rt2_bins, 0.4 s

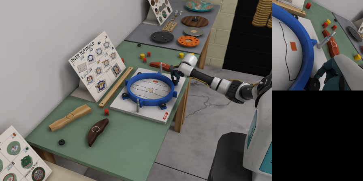R 480 -624 50, -1 0 -100, 71 -70 -1, 13, tips 13 27 125, 17 65 126, 7 45 69, -10 41 63, -21 40 56. Base. Camera 203 648 970, 31 -72 -61, -92 -39 -1

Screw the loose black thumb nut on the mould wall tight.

0 128 128 128 128 128 128 204 127 113 131 127 142 131 128 128 128 128 128 128 128 128 128 128 128 128
